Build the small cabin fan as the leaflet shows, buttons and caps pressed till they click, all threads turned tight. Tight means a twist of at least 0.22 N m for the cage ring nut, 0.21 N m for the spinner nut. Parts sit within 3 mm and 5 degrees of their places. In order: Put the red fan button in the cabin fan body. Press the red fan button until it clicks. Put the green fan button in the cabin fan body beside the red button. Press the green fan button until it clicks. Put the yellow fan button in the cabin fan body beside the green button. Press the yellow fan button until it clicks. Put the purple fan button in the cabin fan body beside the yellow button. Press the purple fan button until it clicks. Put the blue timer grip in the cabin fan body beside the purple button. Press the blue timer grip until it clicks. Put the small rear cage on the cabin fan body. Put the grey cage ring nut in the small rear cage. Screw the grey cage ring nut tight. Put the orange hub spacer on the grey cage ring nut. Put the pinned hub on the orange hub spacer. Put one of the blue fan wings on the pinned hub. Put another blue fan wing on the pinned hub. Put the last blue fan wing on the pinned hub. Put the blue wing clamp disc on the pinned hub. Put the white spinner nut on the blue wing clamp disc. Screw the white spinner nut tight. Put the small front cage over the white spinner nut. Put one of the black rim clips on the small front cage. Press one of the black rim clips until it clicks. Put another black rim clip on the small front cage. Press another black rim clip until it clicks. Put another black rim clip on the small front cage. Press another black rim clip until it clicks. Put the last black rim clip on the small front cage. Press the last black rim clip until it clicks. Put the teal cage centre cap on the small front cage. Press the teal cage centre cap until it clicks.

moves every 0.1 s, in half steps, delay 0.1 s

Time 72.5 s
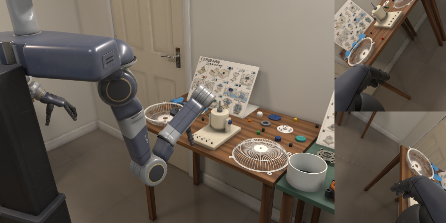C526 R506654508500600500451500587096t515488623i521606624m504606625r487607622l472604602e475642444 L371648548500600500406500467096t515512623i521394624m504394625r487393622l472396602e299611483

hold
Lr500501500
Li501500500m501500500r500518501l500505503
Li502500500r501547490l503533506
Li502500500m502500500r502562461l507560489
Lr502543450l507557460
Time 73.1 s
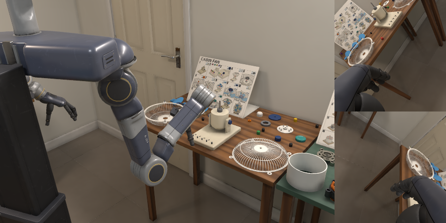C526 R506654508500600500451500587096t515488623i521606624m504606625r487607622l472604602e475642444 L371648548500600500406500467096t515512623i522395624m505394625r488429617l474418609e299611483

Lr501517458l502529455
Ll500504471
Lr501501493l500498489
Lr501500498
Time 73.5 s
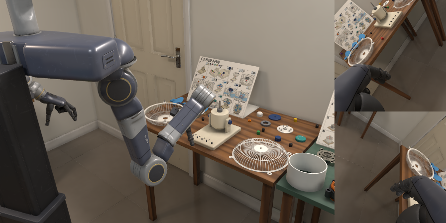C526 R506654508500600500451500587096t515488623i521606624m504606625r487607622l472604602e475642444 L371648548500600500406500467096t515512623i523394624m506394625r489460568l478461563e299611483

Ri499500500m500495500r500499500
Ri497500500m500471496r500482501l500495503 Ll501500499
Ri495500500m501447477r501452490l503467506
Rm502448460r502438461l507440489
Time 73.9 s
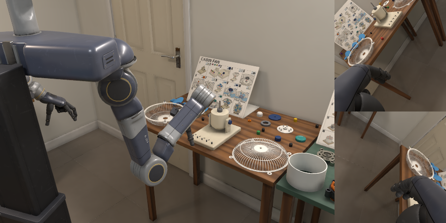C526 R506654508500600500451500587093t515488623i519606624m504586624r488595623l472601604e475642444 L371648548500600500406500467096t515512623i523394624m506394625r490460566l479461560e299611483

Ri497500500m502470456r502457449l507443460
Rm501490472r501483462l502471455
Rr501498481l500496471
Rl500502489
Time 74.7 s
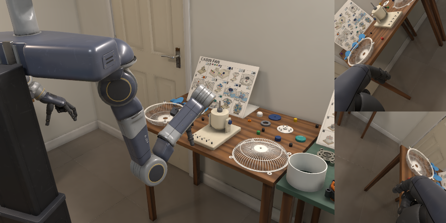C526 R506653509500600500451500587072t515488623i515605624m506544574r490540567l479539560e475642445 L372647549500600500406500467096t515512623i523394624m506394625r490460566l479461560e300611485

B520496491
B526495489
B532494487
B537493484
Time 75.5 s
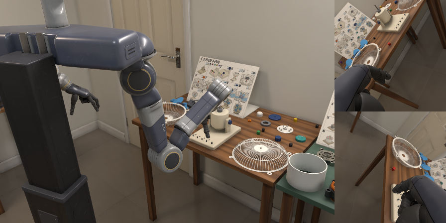C526 R527654524500600500459500591072t515488623i515605624m506544574r490540567l479539560e493642464 L397648575500600500403500475096t515512623i523394624m506394625r490460566l479461560e322611521

B556489476
B558488475
B560488475
L501498497 B561488474
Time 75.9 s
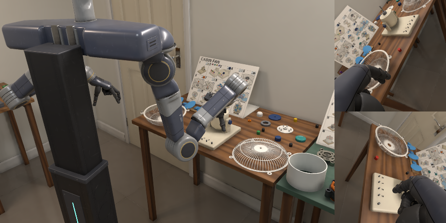C526 R547654536500600500466500594072t515488623i515605624m506544574r490540567l479539560e508642479 L421648597500600500402500482096t515512623i523394624m506394625r490460566l479461560e342611549

B562488473
B562488473
B562488474
B560488475
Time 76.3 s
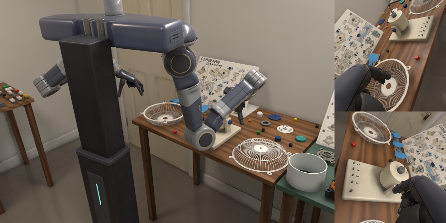C526 R573654549500600500475500597072t515488623i515605624m506544574r490540567l479539560e526642494 L453648621500600500400500492096t515512623i523394624m506394625r490460566l479461560e367611577

B558488475
B556489476
B553489477
B550490479
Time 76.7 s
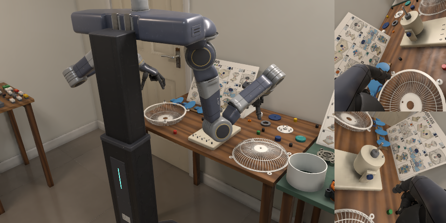C526 R592654556500600500481500598072t515488623i515605624m506544574r490540567l479539560e544642506 L477648636499600500400499498096t515512623i523394624m506394625r490460566l479461560e391611600

B546491480
B542492482
B537493485
B531494487
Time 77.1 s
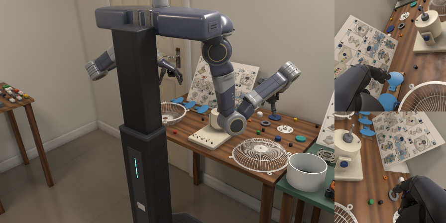C526 R609654562500600500487500599072t515488623i515605624m506544574r490540567l479539560e557642514 L499648649499600500400499504096t515512623i523394624m506394625r490460566l479461560e410611617

B526495489
B520496491
B514498494
B508499496
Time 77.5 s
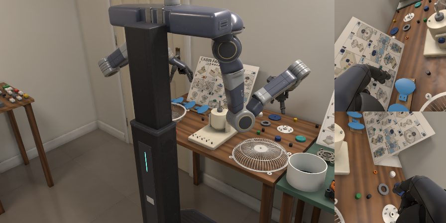C526 R619654564500600500490500599072t515488623i515605624m506544574r490540567l479539560e564642518 L512648655499600500400499507096t515512623i523394624m506394625r490460566l479461560e420611624

hold
hold
R487486506500502500500t500502500i500495501 L491496500500502500500t500498501i500503501m500502500
R475476518t500510501i500486501 L486498502500506500500t500490501i500513501m500510500
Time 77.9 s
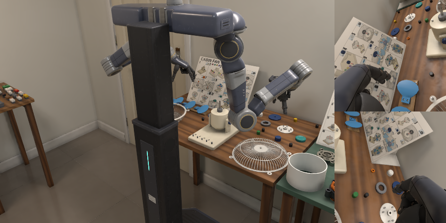C526 R619653565500600500491500600071t515488623i515605624m506544574r490540567l479539560e565642518 L513647655500600500400500508096t515512623i523395624m506394625r490460566l479461560e420611625

R452482534500504500500t500513501i500484497 L480506504500508500500t500489501i500514501m500512500
R430490548502508499500t500513499i500487493 L474514505500510500500t500486501i501511500m500512500
R410494555503510501500t500512493i501487483 L467520506500512500500t500488500i501510500m500512500
R397498554503510501500t500513485i501489486 L463524505500514500500t500488500i500511500m500512500
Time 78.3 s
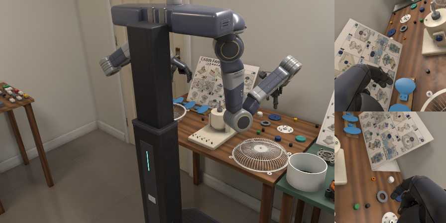C526 R607650573500600500495500600046t515503623i515585620m506544574r490540567l479539560e555644519 L508649656500600500401500515074t515498625i524410626m506408625r490460566l479461560e418611622

R392502552502510499500t501511485i501490491 L459528505500516500500t500488500i500511500m500512500e485490487
R393504549502512499500t501511489i501491498 L456532504500518500500t500489500i500511500m500512500e475460502
R391508546503512501500t501512495i500495500 L453534508500520500500t500490500i500512500m500512500e467438515
R390512542503512501500t500506499i500497500 L449532509500520500500t500491500i500506500m500511500e472438517
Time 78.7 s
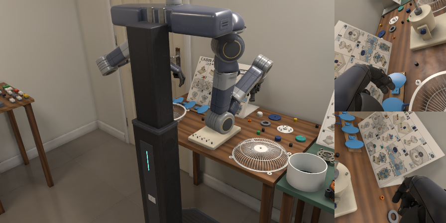C526 R583651585500600501504499600024t516518607i517571608m506544574r490540567l479539560e535642516 L499656658500600500404500527045t515484625i524424626m506423625r490460566l479461560e413603622

R390514538502512499500t500503499i501494498m500500499r500501498l500500499 L449532507500520500500t500491500i500506500m500505500e481454513
R387518532502512499500t500498500i500498500m501500500r500500499e418466453 L449532507500520500500t500497500m500504500e488468507
R388524528503512501500t500500499e423458449 L448530506500522500500i500502500m500501500e493478505
R389528525504512498500t500503499i500497499e433454447 L448528506500522500500t500495499i500504499m500504499r500500499l500500499e496486502
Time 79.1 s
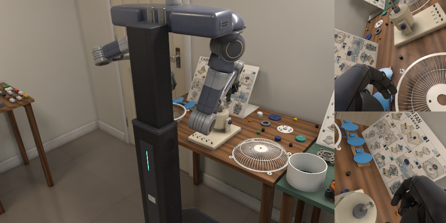C526 R558654593500600502513498599018t517522606i517567607m506544574r490540566l478539559e518635506 L487664660500600500409500542029t515476625i524432626m506432625r490460566l479461560e410595624

R391534520504512498500t501510497i502491496m500500497r500501498l501500498e439452450 L448526506500520500500t500498500i500501500m500501500e498492501
R392540517502512499500t500501500i500499500m499500500r500501500l501500500e440448459 L452522506500518500500e498496501
R392546513502514499500t500499501i499505502r500500501 L456520504500518500500i500499500
R395550509502514499500e450448472 L459520505500516500500r500500501l500500501
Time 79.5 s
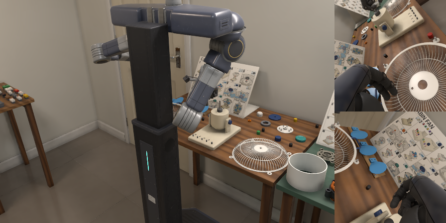C526 R534662598501600504522496597011t517528605i518564606m506544573r490540565l479539559e505624496 L476669662500600500416500555025t515474625i524433626m506433625r491460565l479461559e410594624

R398556506502512499500m500500501l500500501e487478475 L463518505501516502500
R402560501504512498500e525512482 L467516504501514502500
R416562498504514500500e542532492 L470514502500512500500
R430560496503514501500e547540508 L477516502500510500500
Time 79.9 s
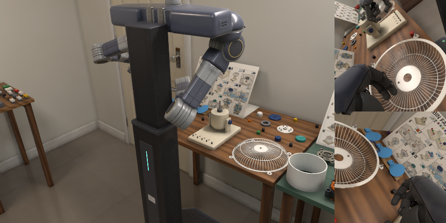C526 R511675599502600505531494595016t517526606i517569608m506544574r490540566l479539560e507624492 L467673663500600500423500564026t515474625i524433625m506433625r491460566l479461560e410595624

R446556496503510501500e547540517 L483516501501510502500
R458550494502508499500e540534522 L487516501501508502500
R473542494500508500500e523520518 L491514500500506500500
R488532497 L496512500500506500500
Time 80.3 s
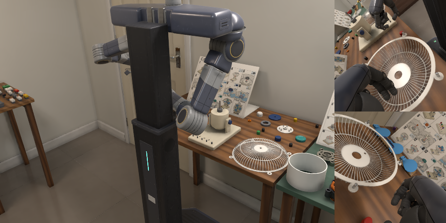C526 R499688597503600506539493592016t517525606i517569608m506544574r490540566l479539560e515631496 L463678663500600500428500569026t515474625i524433625m506433625r491460566l479461560e411596626

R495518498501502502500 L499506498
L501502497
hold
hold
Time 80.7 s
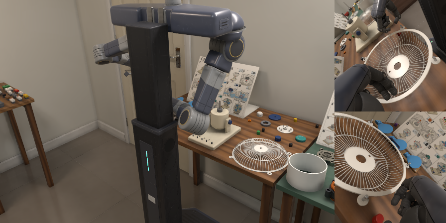C526 R498691597503600507540493591016t517525606i517569608m506544574r490540566l479539560e516631497 L463679663500600500429500571026t515474625i524433625m506433625r491460566l479461560e412596626

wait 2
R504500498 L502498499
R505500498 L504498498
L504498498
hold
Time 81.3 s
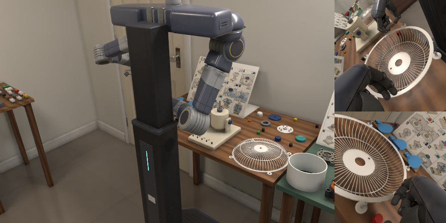C526 R499691597503600507540493591016t517525606i517569608m506544574r490540566l479539560e516631496 L463679663500600500429500571026t515474625i524433625m506433625r491460566l479461560e412596626

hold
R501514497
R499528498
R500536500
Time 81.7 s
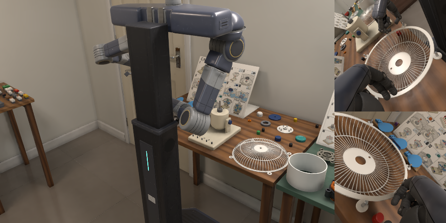C526 R499694597503600507540492591015t517525606i517568607m506544574r490540566l479539560e516632497 L464678663500600500429500571026t515474625i524433625m506433625r491460566l479461560e412596626

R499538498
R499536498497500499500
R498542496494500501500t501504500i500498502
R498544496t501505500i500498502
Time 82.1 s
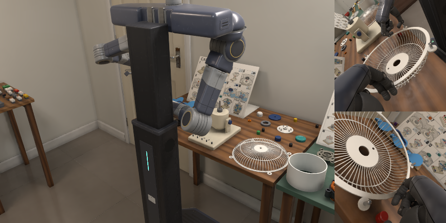C526 R499696598504599511541488591014t517526606i518568605m506544574r490540566l479539560e518632498 L464678663500600500429500570025t515474625i524433625m506434625r491460566l479461560e412596626

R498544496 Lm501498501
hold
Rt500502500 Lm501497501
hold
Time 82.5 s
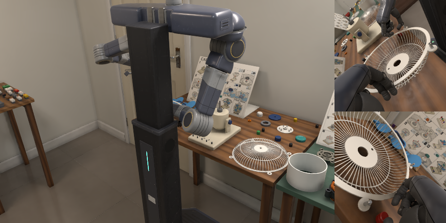C526 R499696598504599513541486590009t518531606i518567604m506544574r490540566l479539560e519633498 L464678663501600500429501570025t515474625i524433625m507434625r491460566l479461560e412596626

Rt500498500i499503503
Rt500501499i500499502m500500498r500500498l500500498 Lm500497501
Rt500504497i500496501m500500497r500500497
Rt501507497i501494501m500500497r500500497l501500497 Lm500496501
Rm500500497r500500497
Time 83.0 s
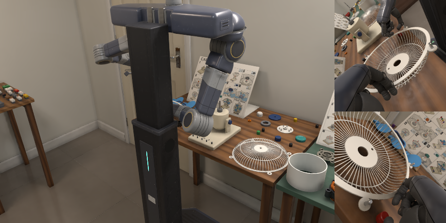C526 R499696598504599513541486590007t518533604i518567603m506544572r490540564l478539558e519633498 L464678663501600500429501570026t515474625i524433625m506434625r491460566l479461560e412596626

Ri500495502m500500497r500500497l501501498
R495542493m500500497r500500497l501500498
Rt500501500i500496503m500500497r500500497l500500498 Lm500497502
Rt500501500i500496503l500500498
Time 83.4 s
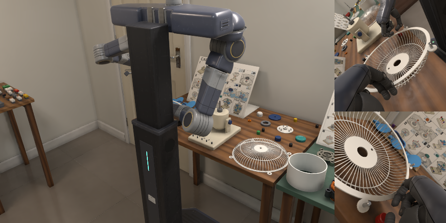C526 R499696599504599513541486590001t518538603i518564602m506544567r490540559l479540554e519633498 L464677663501600500429501570026t515474625i524433625m506433626r491460566l479461560e412596626

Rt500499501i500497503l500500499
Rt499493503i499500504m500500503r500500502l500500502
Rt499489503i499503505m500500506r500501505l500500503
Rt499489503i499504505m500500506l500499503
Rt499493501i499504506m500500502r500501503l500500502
